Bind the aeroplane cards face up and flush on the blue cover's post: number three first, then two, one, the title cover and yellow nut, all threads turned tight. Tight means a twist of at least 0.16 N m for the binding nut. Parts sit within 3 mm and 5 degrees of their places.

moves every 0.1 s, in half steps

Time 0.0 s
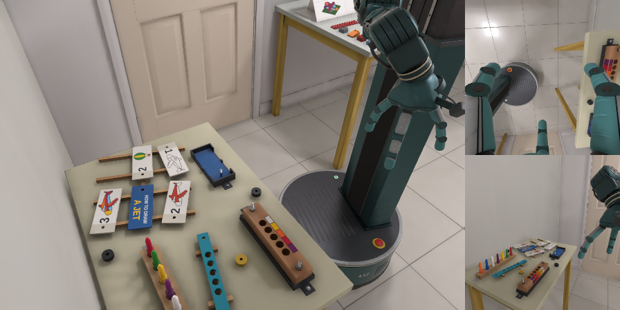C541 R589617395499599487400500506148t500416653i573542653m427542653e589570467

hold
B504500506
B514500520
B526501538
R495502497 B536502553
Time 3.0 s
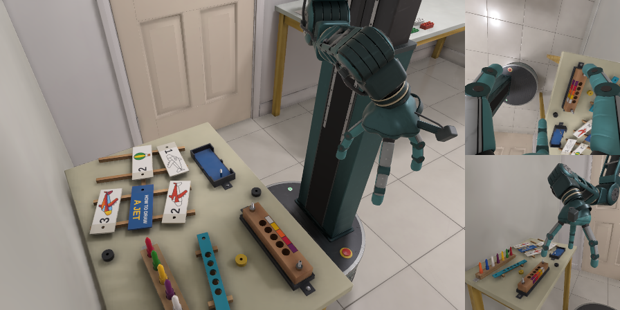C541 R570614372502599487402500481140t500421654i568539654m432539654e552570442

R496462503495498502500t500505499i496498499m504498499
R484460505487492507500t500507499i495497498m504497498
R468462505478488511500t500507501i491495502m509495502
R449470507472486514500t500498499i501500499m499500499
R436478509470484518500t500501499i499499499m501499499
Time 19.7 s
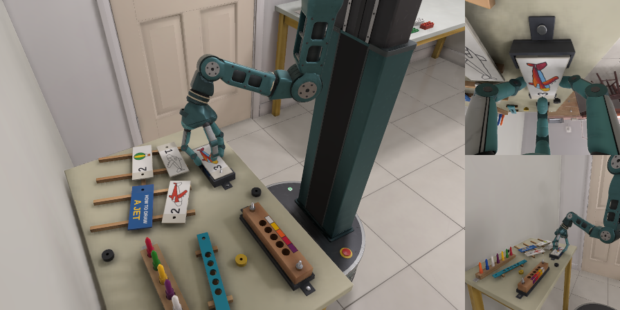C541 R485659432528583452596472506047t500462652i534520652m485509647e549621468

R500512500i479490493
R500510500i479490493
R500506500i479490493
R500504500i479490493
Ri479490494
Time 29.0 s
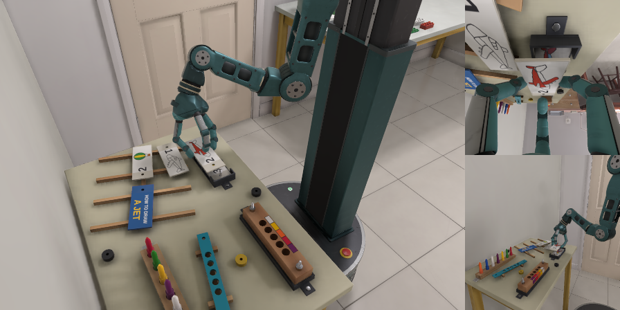C541 R480651433529579447595470508046t500462652i534520652m485509647e542620467

R504500500
R510500498
R514504499499500497500
R516506500
R516508500
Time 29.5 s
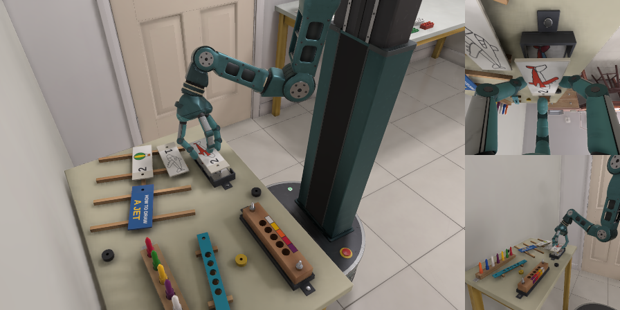C541 R483652433530579446595469508046t500462652i534520652m485509647e545620468

R512508499498502499500
R507508499
R504506500
R503504499i479489493
R501504498i479490493
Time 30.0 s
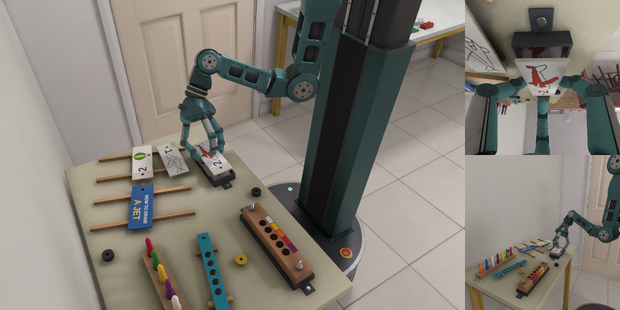C541 R485654432530578446595469508046t500462652i534520652m485509647e548621468

R500506500i479490493
R500506500i479490493
R500506500i479490493
R500506500i479490493
Ri479490493
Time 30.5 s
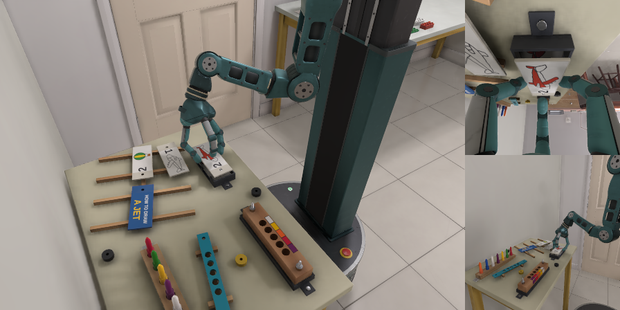C541 R484656432530578446595469508046t500462652i534520652m485509647e548621468

Ri479490493
Ri479490493
Ri479490493
Ri479490493
R502504501i479490493
R502506501i479490493
R500506500i479490493
R500508500i479490493
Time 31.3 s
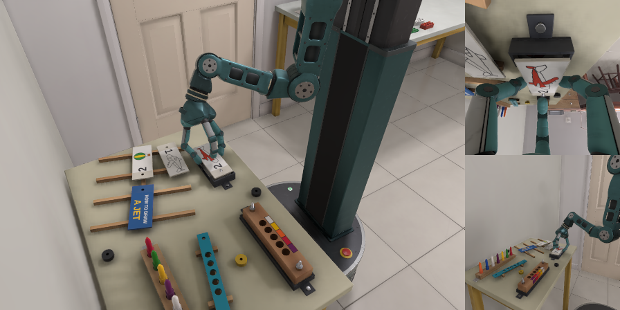C541 R485657433530578446595469508046t500462652i534520652m485509647e548621468

R500510500i479490493
R500512500i479490493
R500512500i479490493
R500510500i479490493
R500506500i479490493
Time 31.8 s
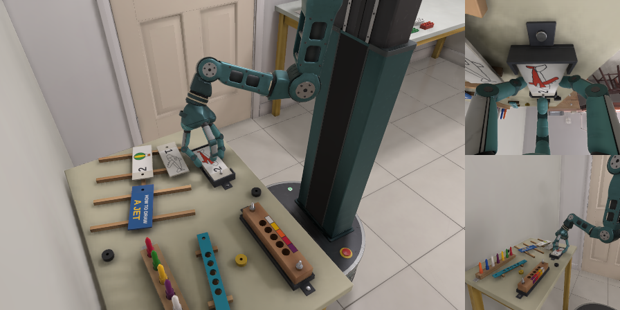C541 R485660432530578446595469508046t500462652i534520652m485509647e549621468

Ri479490493
Ri479490493
Ri479490493
Ri479491493
Ri479491493
Rt500512497i484493496
Rt500504499i494498499
Rt500499500i501500500
Rt500499500m499501500
Rt500498500i501501500m498501500
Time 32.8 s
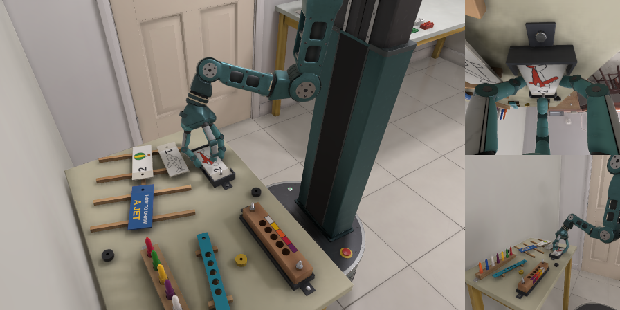C541 R485660433530578446595469508050t500460653i536521652m484509647e549621468

Rt500498500i502501500m497502500
Rt500495500i505503500m492505502
Rt500491500i508505500m481511505
Rt500493500i506503500m481511505
Rt500498500i502501500m485509503
Ri498499500m492505501
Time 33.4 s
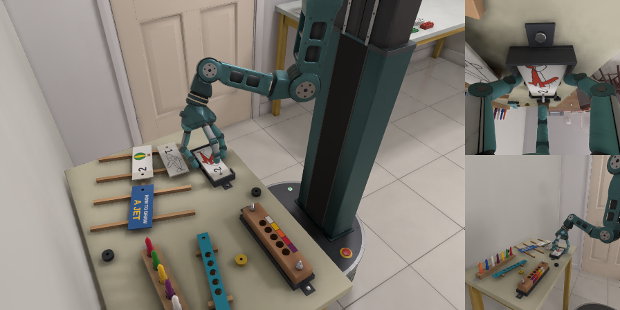C541 R485660433530578446595469508075t500452653i542524652m465520652e549621468

hold
Rt500501500m497501501
R500498500
R500494500
R500488500
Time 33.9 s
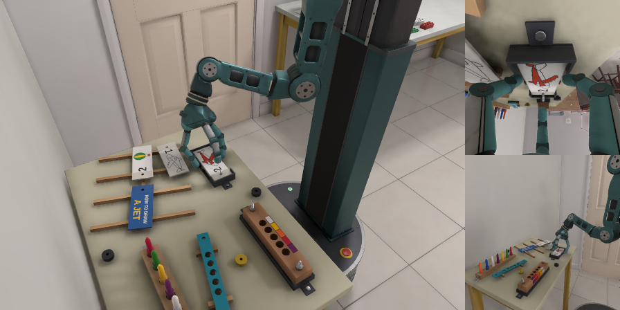C541 R485659433530578446595469508077t500453653i540523652m460523653e549621468

R500482500
R501484498500506500500
R503490499501514498500t500499500m499500500
R504492497503524499500
R505492496503530499500
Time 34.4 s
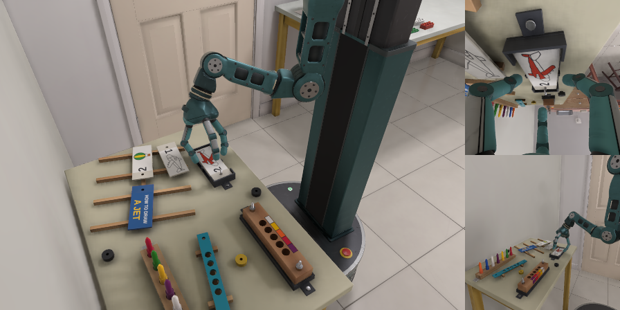C541 R485656432523579443595468494077t500453653i540523652m460523653e552621468

R505494496502532496500
R505494496502532496500
R503496495502532496500
R501496494502532496500
R501498494503532495500
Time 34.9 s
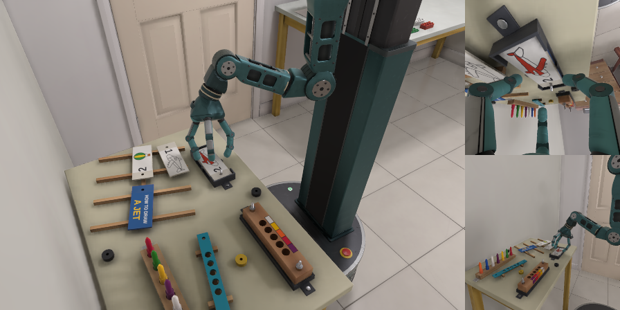C541 R485654431507579440587465465077t500453653i540523652m459523653e559620469

R503498495501532494500
R501496494500532496500
R499496493500532496500
R499498493500532496500
R499498493500534496500
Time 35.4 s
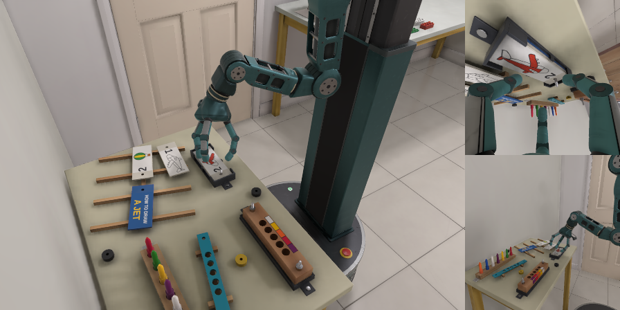C541 R485654429492580440570462440077t500453653i540523652m459523653e562620471

R498498495500534496500
R498496495498534495500
R497496494496534495500
R495498493496534495500
R495498493496534495500
